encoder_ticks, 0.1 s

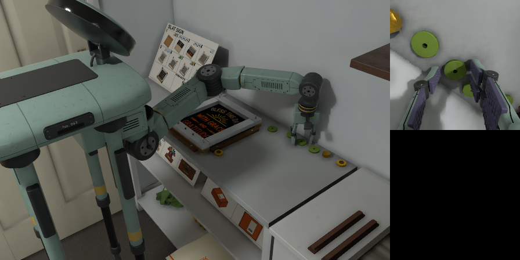R joints -12 106 91 75 83 96 73, 792 -236 24, 11 11 -99, -71 70 1, 49. Torso joints 570. Base. Camera -187 -972 848, 46 70 -55, 81 -58 -5
1907,3255,3084,2900,2987,3142,2875,49,570,0,0,2048

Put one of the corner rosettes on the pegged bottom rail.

1907,3252,3086,2902,2989,3138,2874,49,570,0,0,2048
